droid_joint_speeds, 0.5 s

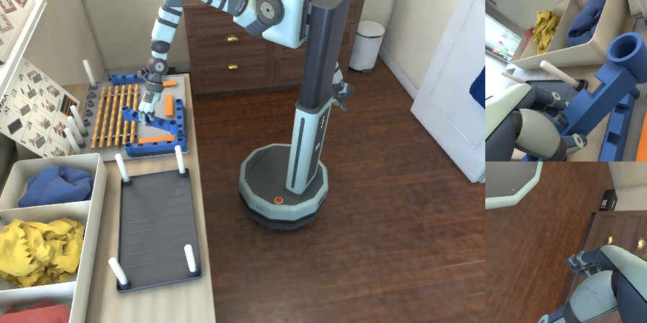R joints -10 3 4 29 36 63 6, -97 -346 558, -15 -52 -84, 96 12 -25, 81, tips 13 -10 103, 18 89 104, 3 90 105, -11 90 102. L joints 138 35 -43 107 20 4 49, 262 635 978, 1 -1 -100, 22 -98 1, 18, tips 12 -24 104, 20 -55 105, 5 -55 105, -8 -36 47. Torso joints 824. Base. Camera -598 1261 1854, 39 -55 -74, -82 -57 0

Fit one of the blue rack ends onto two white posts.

[0.00, 0.00, 0.00, 0.00, 0.00, 0.00, 0.00, 0.00, 0.000, 0.000, 0.000, 0.000, 0.000, 0.000, 0.000, 0.000, 0.000, 0.000, 0.000, 0.000, 0.12, 0.21, -0.32, -0.47, 0.09, -0.58, 0.16, 0.96, 0.000, 0.000, 0.000, 0.000, 0.000, 0.000, 0.000, 0.000, 0.000, 0.000, 0.000, 0.000, 0.000, 0.000, 0.000, 0.000]
